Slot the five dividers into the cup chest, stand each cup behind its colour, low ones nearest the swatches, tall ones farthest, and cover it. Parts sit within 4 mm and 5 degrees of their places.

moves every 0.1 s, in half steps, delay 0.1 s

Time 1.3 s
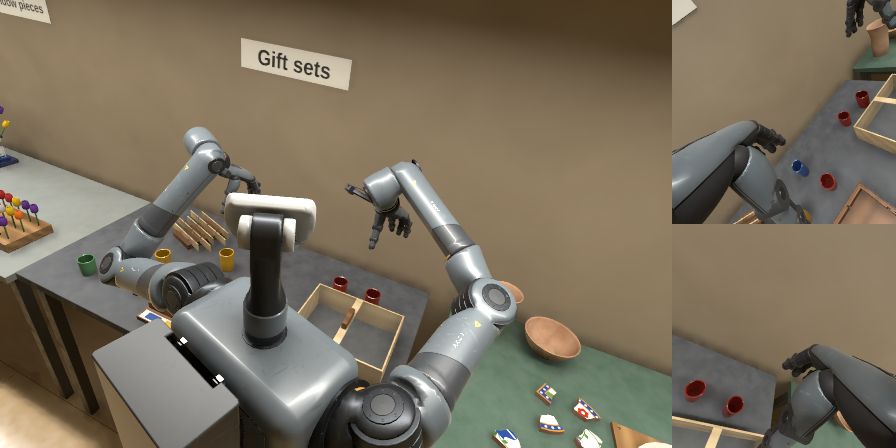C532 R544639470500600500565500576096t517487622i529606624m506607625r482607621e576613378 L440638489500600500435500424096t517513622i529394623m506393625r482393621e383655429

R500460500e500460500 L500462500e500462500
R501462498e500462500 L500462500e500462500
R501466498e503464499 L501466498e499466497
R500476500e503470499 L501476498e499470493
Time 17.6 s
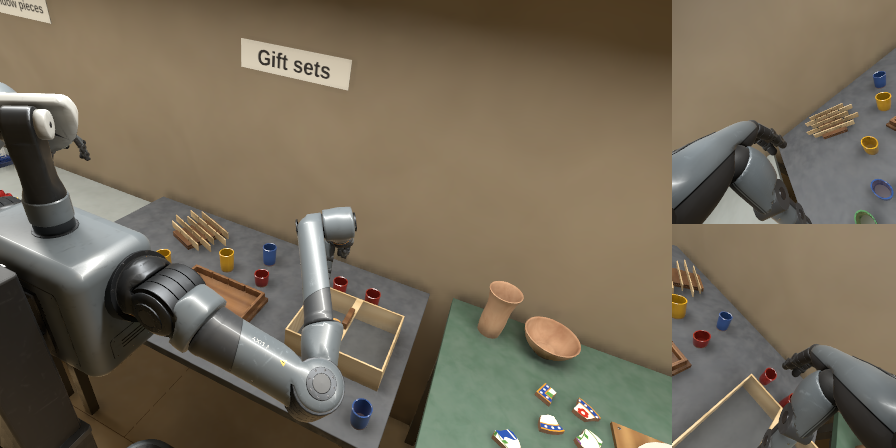C532 R509658457500600500519500598096t517487622i529606623m506607625r487541567e501646351 L313636513500600500458500409081t517502624i528406625m506405625r487460567e266642431

L578570559504510497500t500490500i499512500m500512500
L582572559505510496500t500489500i499512500m500512500
L582572559505510498500t500488500i499512500m500512500
L582572559505510498500t500490500i499512500m500512500
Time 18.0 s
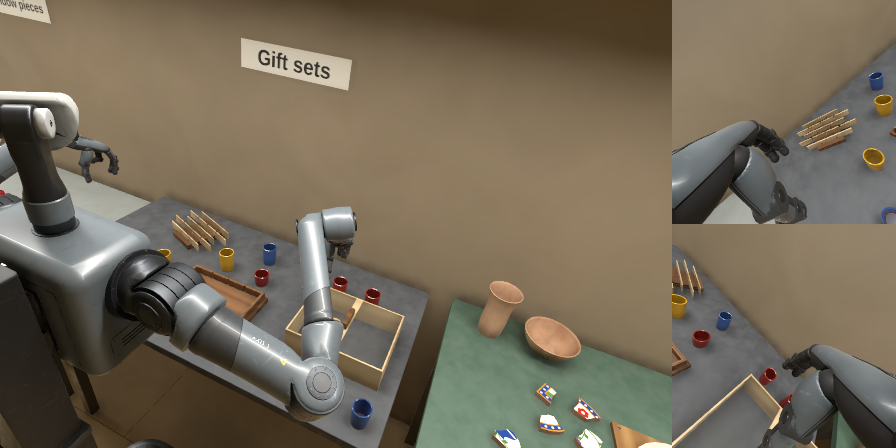C532 R509659457500600500519500598096t517487622i529606623m506607625r487541567e501646350 L328649524502600501452502412056t517491624i527419625m506418625r487460567e269640439

L582572559505510498500t500491500i499512500m500512500
L579572560505510496500t500491500i499512500m500512500
L579572560505510496500t500490500i499511500m500512500e542522562
L581572560506512497500t500489500i499506500m500505500e552540561
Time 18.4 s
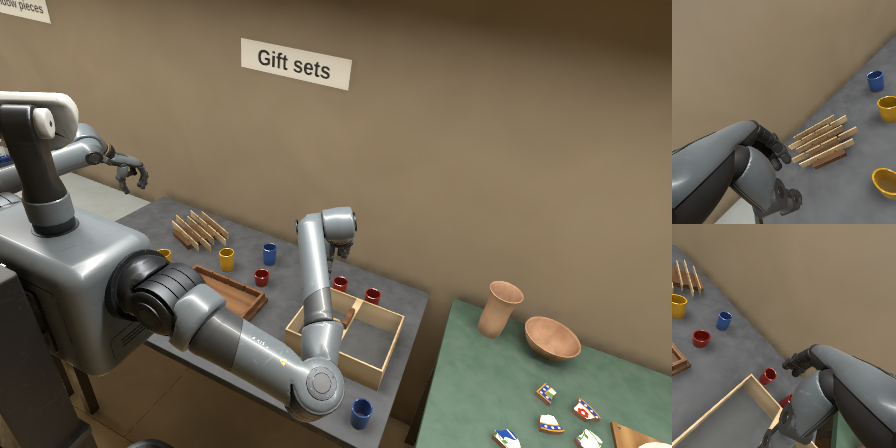C532 R509659457500600500519500598096t517487622i529606623m506607625r487541567e501646350 L346665537503600503445504416029t517479624i525434625m506433625r487460567e275640451

L584572560505512498500t500494500i500502500
L584572560505510498500t501491497i499506498m500505498r500500499
L584570560506510497500t500498500i500501500m500503500r500499500
L584570560505510496500t500496499i500502499m500502499r500499500
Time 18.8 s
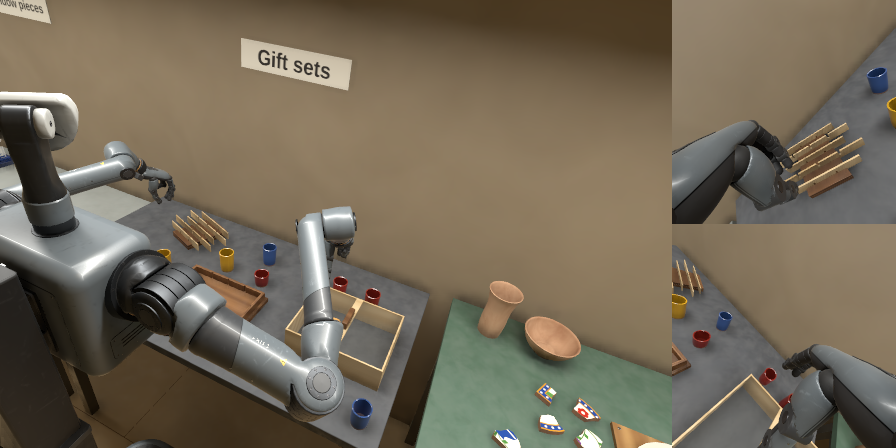C532 R509659457500600500519500598096t517487622i529606623m506607625r487541567e501646350 L364681550505600506439507421012t518468623i525441624m506439624r487460566e289650464

L584572560504512497500t501486496i500506498m500505498r500500498
L583570557505512498500t499499500i500499500m500500501r500501500
L580568555505510498500t500495499i500502500m500503500r500501499
L568562547505508498500t499507502i500496501m500497501r500500501
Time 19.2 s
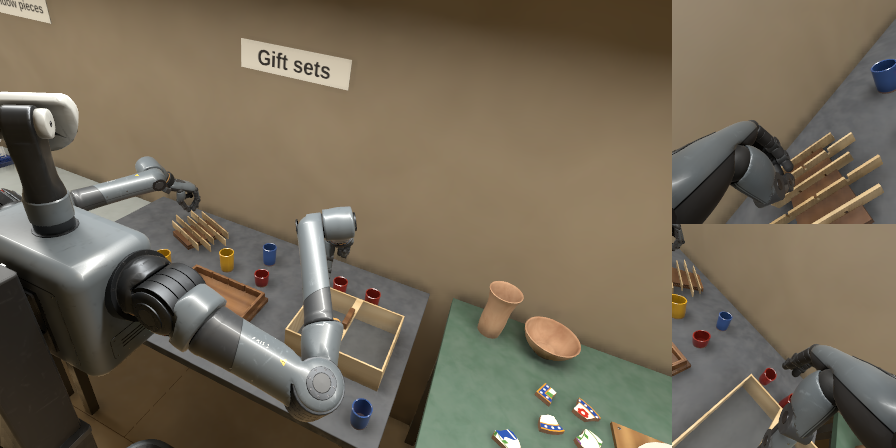C532 R509659457500600500519500598096t517487622i529606623m506607625r487541567e501646350 L381697562507599507432510427004t517462622i524443623m506442624r487460566e308656473

L553556537504508497500i500497501r500500501
L532546521
L515534510t500502501
L504516505
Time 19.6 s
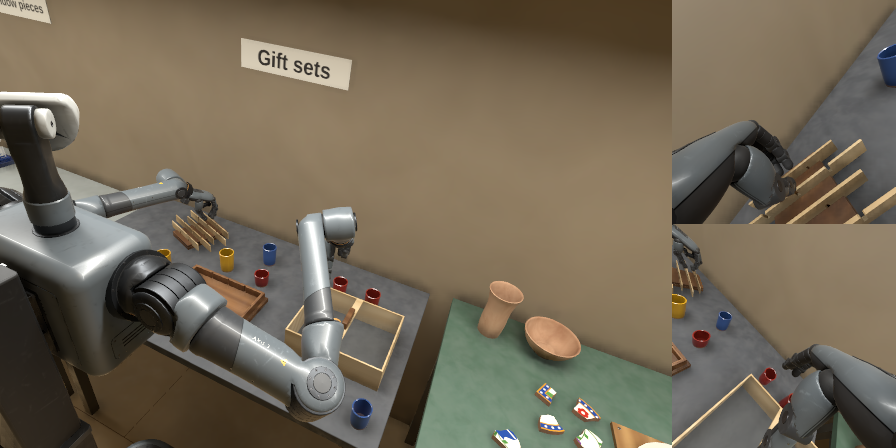C532 R510659457500600500519500598096t517487622i529606623m506607625r487541567e501646350 L391708568509599508429512430011t517467623i525439625m506440624r487460567e319658476

L502504501
hold
hold
L501510494
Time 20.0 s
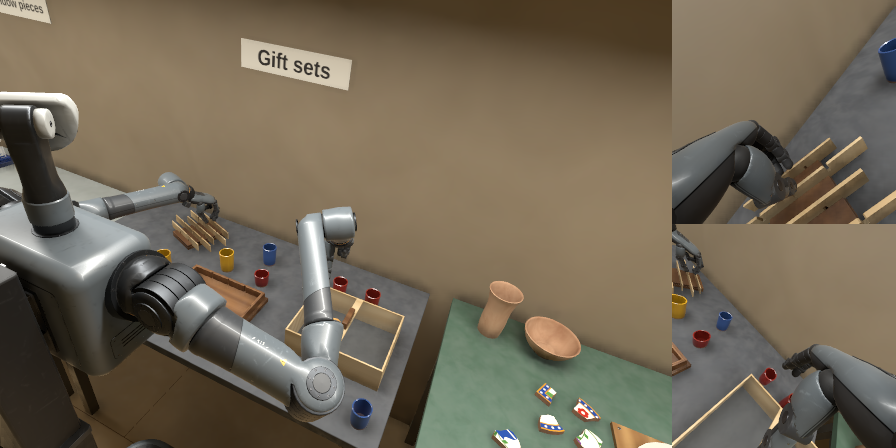C532 R509659457500600500519500598096t517487622i529606623m506607625r487541567e501646350 L391710569509599508430512430012t517467624i525439625m506439624r487460567e319658476

L503520490502498501500
L502526492
L501526498
L500526500
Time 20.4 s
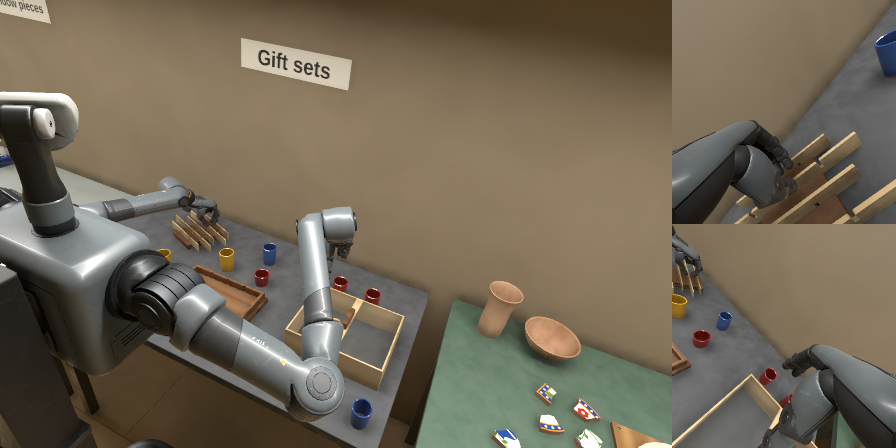C532 R509659457500600500519500598096t517487622i529606623m506607625r487541567e501646350 L391715568508599509430512430012t517467624i525439625m506439624r487460567e319660474

L500522500
hold
L500504500
hold
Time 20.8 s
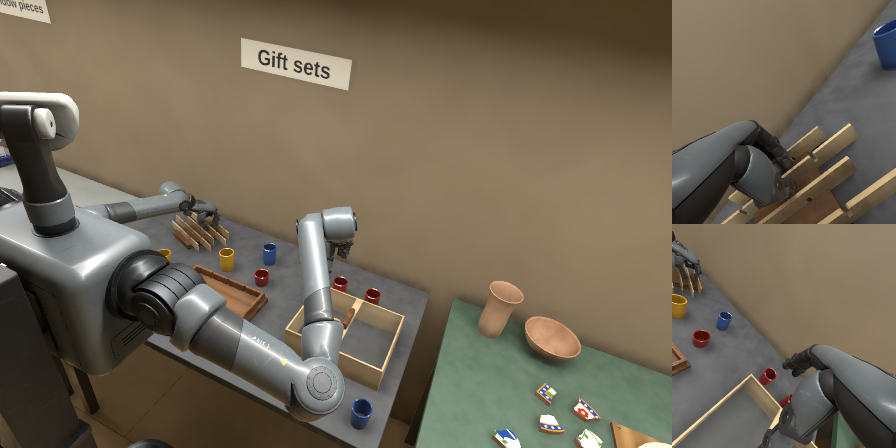C532 R509659457500600500519500598096t517487622i529606623m506607625r487541567e501646350 L391718568508599509430512430012t517467624i525439625m506439624r487460567e320661474

hold
L500498500t500497500i500503500m500502500
Lt500494500i500505500m500504500
Li499505500m500504500
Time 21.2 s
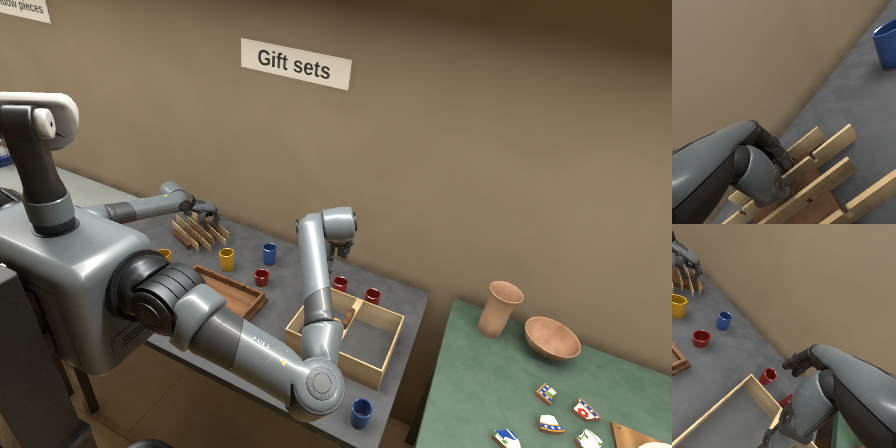C532 R509659457500600500519500598096t517487622i529606623m506607625r487541567e501646350 L392717568508599509430512430007t517465624i525442625m506441624r487460567e320661474

Lt500495500i499506500m500504500
Li499506500m500504500
Lt500500499i500501499m500505500
Lt501491497i500505498m500502499
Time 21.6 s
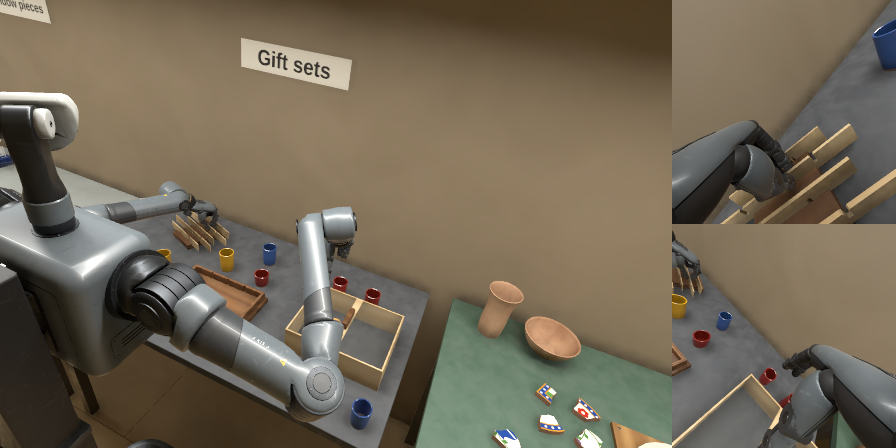C532 R509659457500600500519500598096t517487622i529606623m506607625r487541567e501646350 L392717568508599509430512430002t517463624i524446626m506445625r487460567e320661474

Lt503477490i499511495m500507495r500500498
Lt505465483i499517492m500513492r500500497
Lt506464481i498520491m500515491
L500498500r500500497
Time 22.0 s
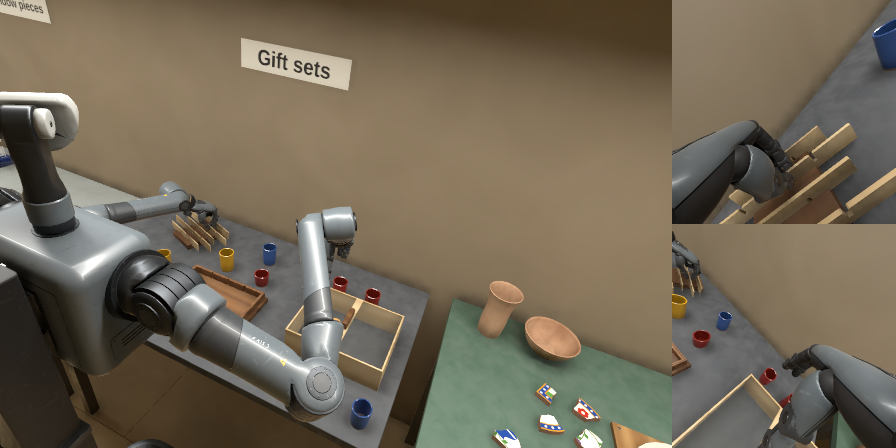C532 R509659457500600500519500598096t517487622i529606623m506607625r487541567e501646350 L391718567508599509430512430000t516460623i524446625m506445624r487460564e320661474

L500486500t506466482r500500497
L500472500i498520490r500500497
L500454500r500500497
L500434496
